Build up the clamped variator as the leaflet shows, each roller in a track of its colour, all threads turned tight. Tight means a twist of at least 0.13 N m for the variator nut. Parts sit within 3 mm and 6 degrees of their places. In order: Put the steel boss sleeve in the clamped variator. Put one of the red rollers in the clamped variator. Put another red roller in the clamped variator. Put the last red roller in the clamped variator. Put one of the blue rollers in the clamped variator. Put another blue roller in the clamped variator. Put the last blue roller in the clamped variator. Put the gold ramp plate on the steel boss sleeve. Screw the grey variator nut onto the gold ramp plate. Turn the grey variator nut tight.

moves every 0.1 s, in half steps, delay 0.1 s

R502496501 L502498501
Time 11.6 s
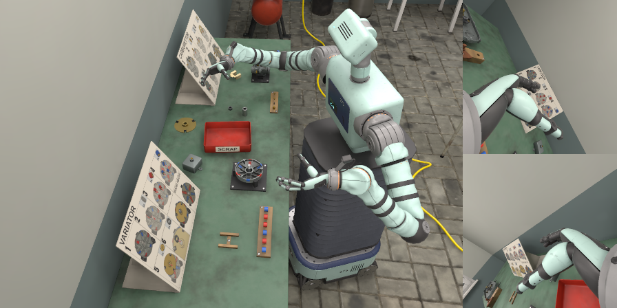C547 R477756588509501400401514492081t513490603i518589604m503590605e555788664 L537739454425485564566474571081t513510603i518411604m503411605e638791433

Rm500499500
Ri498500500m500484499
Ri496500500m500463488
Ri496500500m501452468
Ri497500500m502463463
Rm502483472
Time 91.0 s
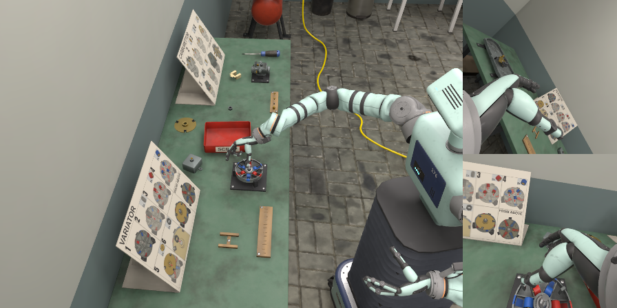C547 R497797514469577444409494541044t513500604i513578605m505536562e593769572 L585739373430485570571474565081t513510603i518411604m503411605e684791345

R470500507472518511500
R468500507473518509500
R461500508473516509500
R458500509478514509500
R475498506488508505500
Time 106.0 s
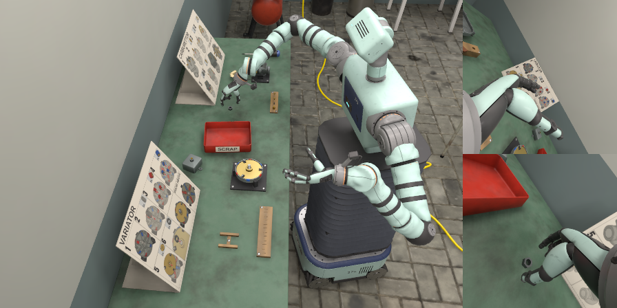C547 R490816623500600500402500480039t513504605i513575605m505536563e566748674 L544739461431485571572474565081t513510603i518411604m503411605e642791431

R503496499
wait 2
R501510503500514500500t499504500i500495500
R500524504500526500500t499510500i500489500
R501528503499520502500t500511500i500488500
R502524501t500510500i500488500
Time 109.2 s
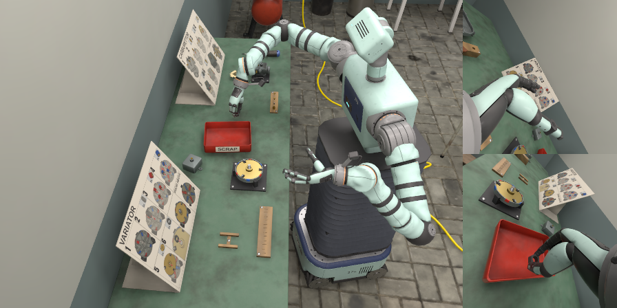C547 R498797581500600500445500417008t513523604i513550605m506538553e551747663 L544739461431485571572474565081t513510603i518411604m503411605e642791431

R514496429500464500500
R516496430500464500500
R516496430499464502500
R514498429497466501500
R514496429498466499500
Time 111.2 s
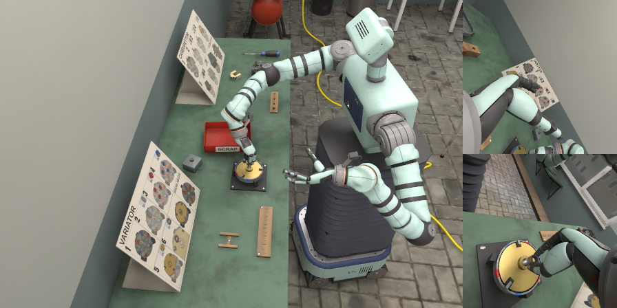C547 R509802518500600500549500413008t513523604i513550605m506538553e532760600 L544739460431485571572474565081t513510603i518411604m503411605e642791431

R502502501
R504506502
R503508504
R503508504
R504508502
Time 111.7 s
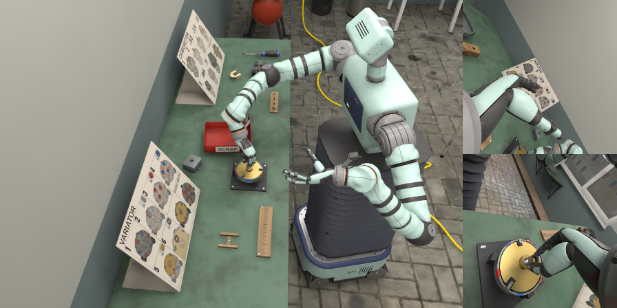C547 R509804518499600500549500413008t513523604i513550605m506538553e532761600 L544739460431485571572474565081t513510603i518411604m503411605e642791431

R502508501
R502508501
R501506503
hold
hold
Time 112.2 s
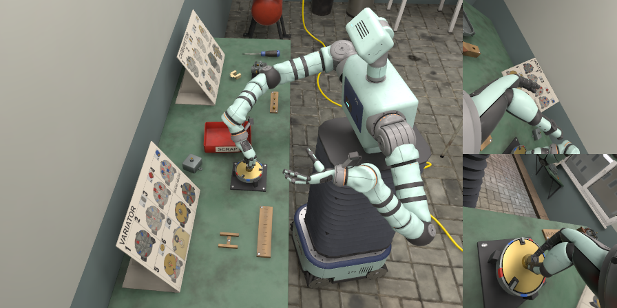C547 R509807518500600500549500413008t513523604i513550605m506538553e532763600 L544739460431485571572474565081t513510603i518411604m503411605e642791431

R501498503500536500500e495492529
R501498503500572500500
R500496504500590500500
R501496503498600499500
R503498504497602501500
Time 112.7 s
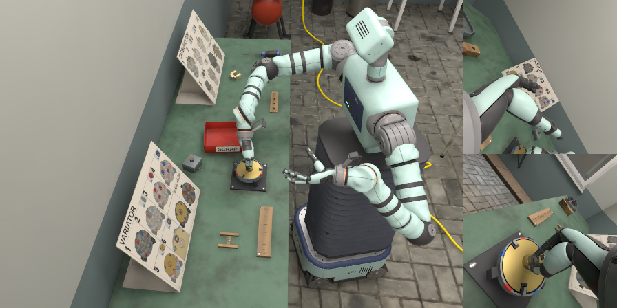C547 R509807518500600501495501400008t513523604i513550605m506538553e531759609 L544739460431485571572474565081t513510603i518411604m503411605e642791431

R505498504497602501500
R505496503498602499500
R504496502500600500500t504510498
R504496502499590502500
R506496501498572504500
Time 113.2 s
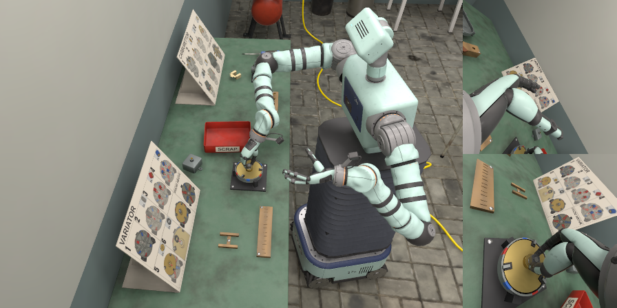C547 R509807518501600500415501447008t511524604i513551605m506538553e530751607 L543739460431485571572474565081t513510603i518411604m503411605e642791431

R506496501501542503500
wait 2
R504496500500500500500
Rt503506498i502491497
Rt501502499i501497499
R506496496t500499500i500501500
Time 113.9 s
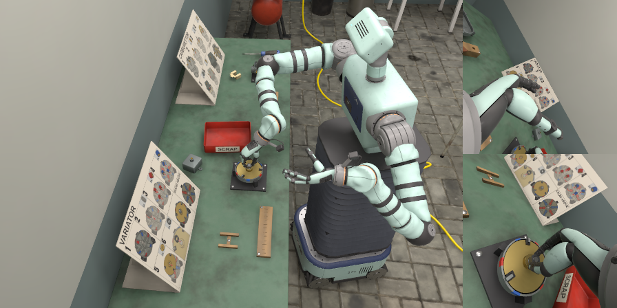C547 R509807518499600500404499471008t512524604i513551606m506538553e531749600 L543739460431485571572474565081t513510603i518411604m503411605e642791431

R511494481t500499500i499501500
R516494472t500498500i499502500
R518496504t500497500i499504500m500500501
R515498543t501499501i500504500m500498503
R492498554m500498504
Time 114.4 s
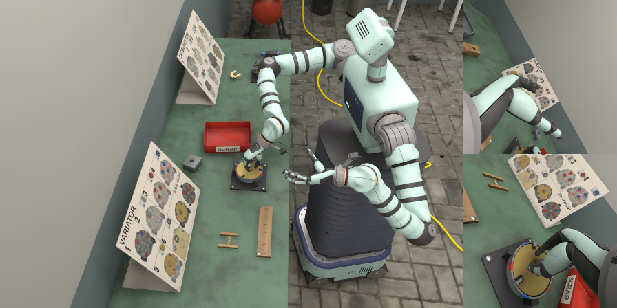C547 R512806515499600500404499470011t512522604i513554606m506538553e531749597 L544739460431485571572474565081t513510603i518411604m503411605e642791431

R467500546t501501500m500499506
R468498507i499493499
R483496463i500498499m500501503
R512496448m500500502
R535496459m500500502
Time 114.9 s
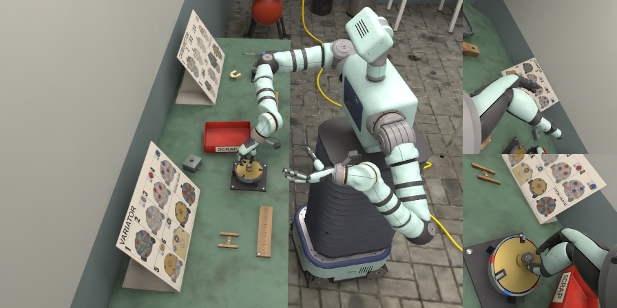C547 R506806520500600500405500470014t510520604i512556605m506536560e530750600 L543738461431486571572475565081t513510603i518411604m503411605e642791431

R536496500t506506500
R522498542t502503500
R492498554t500501500
R467498546
R469496505i500493499
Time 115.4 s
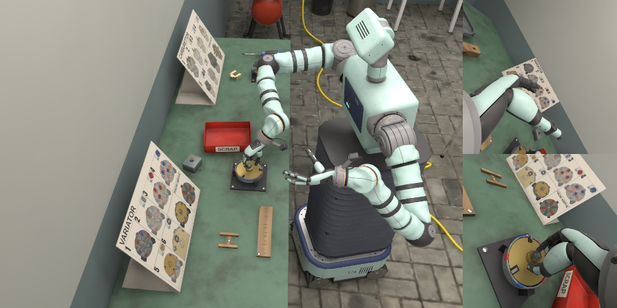C547 R511806520499600500405499470014t513523604i513562606m506536562e530749602 L544739460431485571572474565081t513510603i518411604m503411605e642791431

R483496463i500498500
R512498448m500500501
R537498460t504502500
R536498500t508506500
R522496542t503503500
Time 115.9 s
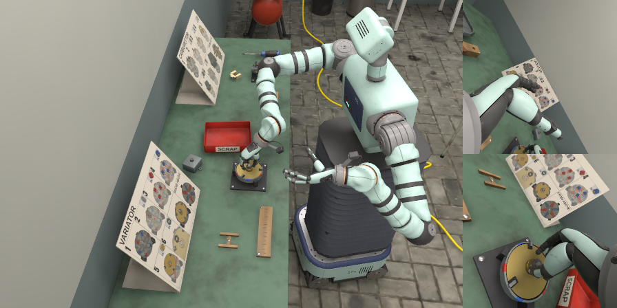C547 R510807515500600500405500470014t511520605i513556605m506536562e531750596 L544739460431485571572474565081t513510603i518411604m503411605e642791432

R492496554t501501500
R467498546t499500500
R469498505i499493499
R483496463i500498500
R512496448
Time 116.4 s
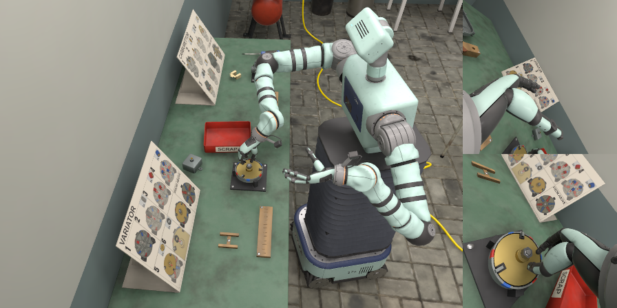C547 R507807522500600500405500470011t513523605i513557605m506536562e530750603 L543738461431486571572475565081t513510603i518411604m503411605e642791431

R535498459e505494462
R536498500t507506500
R522496542t503503500
R492496554t501501500
R467500544
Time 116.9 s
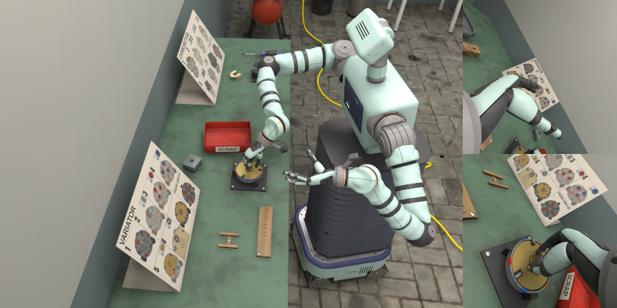C547 R512806518499600500405499470013t513522605i514560606m506536562e530749600 L544739460431485571572474565081t513510603i518411604m503411605e642791431

R469498505i499494499
R483496463
R511496450i500500499
R537496460
R536498500t506506499i500501500
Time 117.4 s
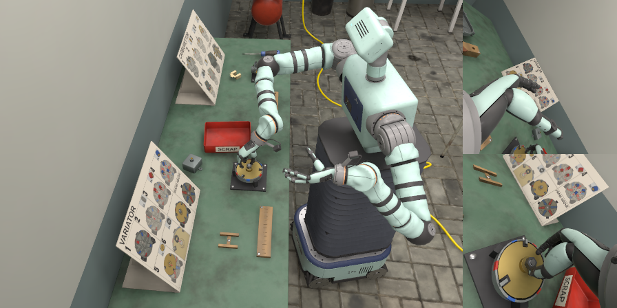C547 R508807517500600500405500470017t508517605i512556605m506536562e531750598 L544738461431485571572474565081t513510603i518411604m503411605e642791431

R522498542
R492496554t500501500
R467498546
R469498505t499499500i500493499
R483498463i500497500
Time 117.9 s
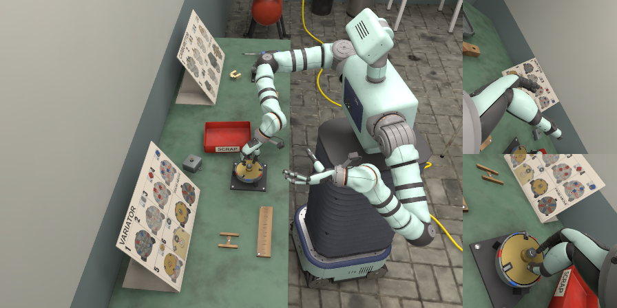C547 R508807523499600500405499470012t513522605i513559605m506536562e530750604 L543739460431485571572474565081t513510603i518411604m503411605e642791431

R512496448i500499500
R537496460t504502500
R536498500t507506500
R522498542t503503500
R492496554t500501500
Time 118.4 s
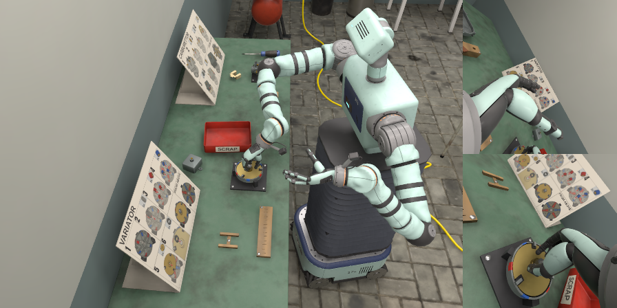C547 R512807515499600500405499470013t512521604i513556605m506536562e531750597 L544739460431485571572474565081t513510603i518411604m503411605e642791431

R467498549
R477498529i500493499
R493496510i500498500
hold
hold
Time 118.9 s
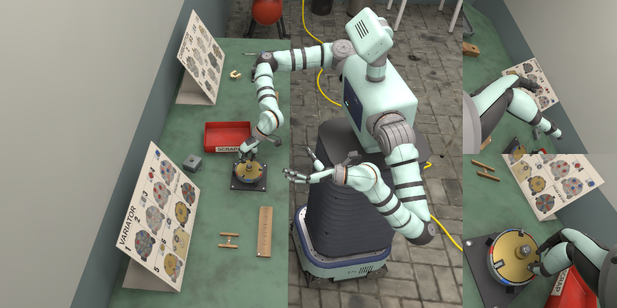C547 R508807524499600500405499470011t513522604i513556605m506536562e530750606 L544738461431485571572474565081t513510603i518411604m503411605e642791431

R493498474e501496470
R491498451
R513496451
R536496462t505504500
R536498500t507507500
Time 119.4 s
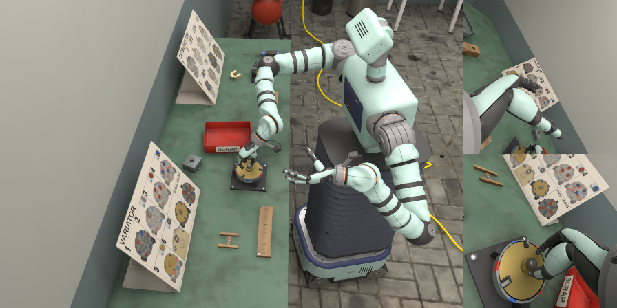C547 R508807516500600500405500470017t507516605i513556606m506536562e531750597 L544738461431485571572474565081t513510603i518411604m503411605e642791431

R522498542t503503500
R492498554t500501500
R467498544
R468496507i500494499
R482496464
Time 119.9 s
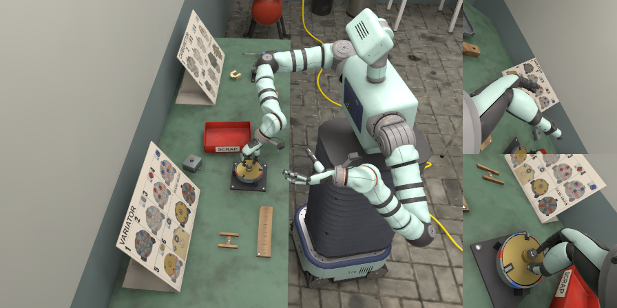C547 R509807522499600500405499470012t513522605i513558606m506536562e530750604 L543739460431485571572474565081t513510603i518411604m503411605e641791431

R511498450i500499500
R537498460500500500500t505503500
R536498500t508506499i500501500
R522496542t503503500
R492496554t500501500
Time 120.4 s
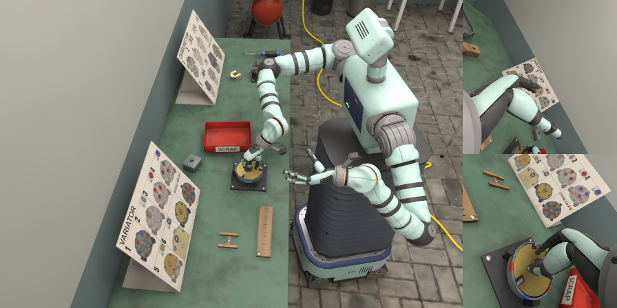C547 R512807515500600501405500470012t513522605i513556606m506536562e531750597 L544739460431485571572474565081t513510603i518411604m503411605e642791431

R467498544i499497499
R469498505i499493499
R483496463i500498500
R511496450
R535496459
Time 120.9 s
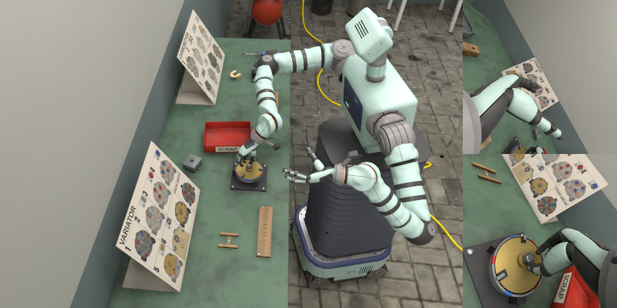C547 R506807519500600500405500470014t509519605i513556605m506536562e530751600 L544738461431486571572475565081t513510603i518411604m503411605e642791431

R536498500t507506499
R522498542t503502500
R492496554t501500500e493492546
R467498546t499500500i499497499
R469498505i499493499
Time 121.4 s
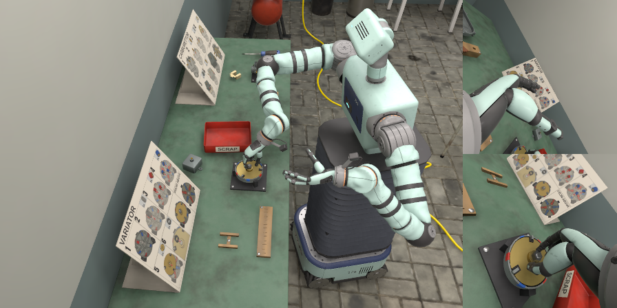C547 R511807520499600500405499470014t514522605i513562606m506536562e530750602 L544739460431485571572474565081t513510603i518411604m503411605e642791431

R483496463i500498500
R511496450
R535496459
R536498500t506506500
R522498542
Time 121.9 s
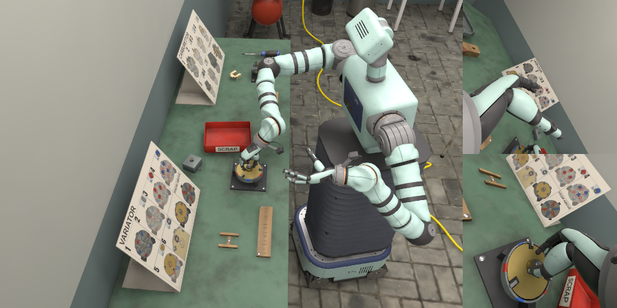C547 R510807514500600500405500470014t511520605i513556606m506536562e531750596 L544739460431485571572474565081t513510603i518411604m503411605e642791431

R492496554t501501500
R466498543i499497499
R469498505i499494498
R483498463i500498499
R511496450
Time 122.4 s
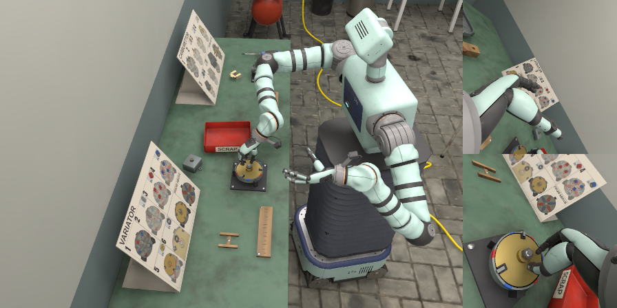C547 R507807522500600500405500470011t513523605i513557605m506536562e530750603 L543738461431486571572475565081t513510603i518411604m503411605e641791431

R537496460
R536498500t506506499
R522498542
R491496556t500501500
R465498545t499500500
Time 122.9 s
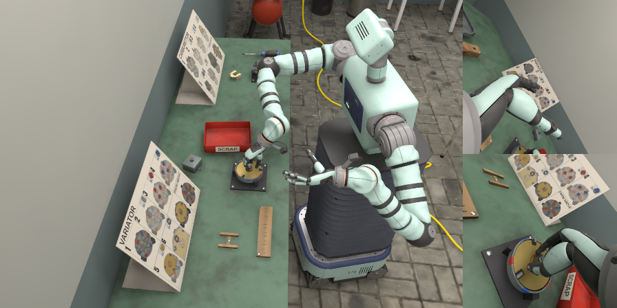C547 R513807517499600500405499470013t513522604i514559606m506536562e530750599 L544739460431485571572474565081t513510603i518411604m503411605e642791431

R469498505i499494499e501498494
R483496463
R513496451i500499500
R537496460t505503500i500500501
R536498500t507506500
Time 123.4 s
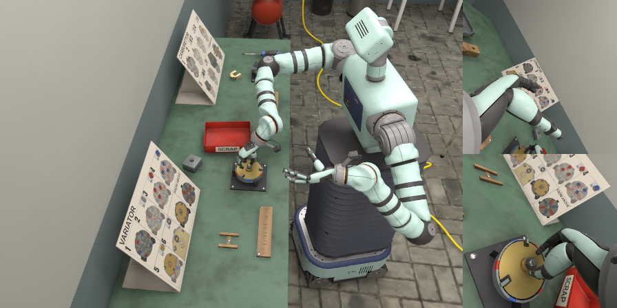C547 R508807517500600500405500470016t507517605i513556605m506536562e531750597 L544738461431485571572474565081t513510603i518411604m503411605e642791431

R522498542t503502500
R492498554t500501500
R467498549i500497499
R476496531t499500500i499493498
R493496510i500498499
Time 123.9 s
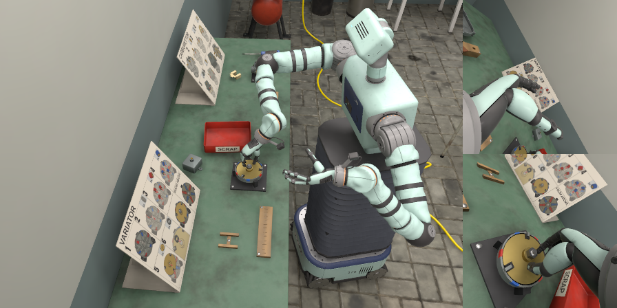C547 R509808523500600500405500470012t513522605i513558606m506536562e530750604 L543739460431485571572474565081t513510603i518411604m503411605e641791431

hold
hold
R507498481500486500500t500497500i500503500
R510498465500468500500t500495500i500506500
R510498476500442500500i500505500
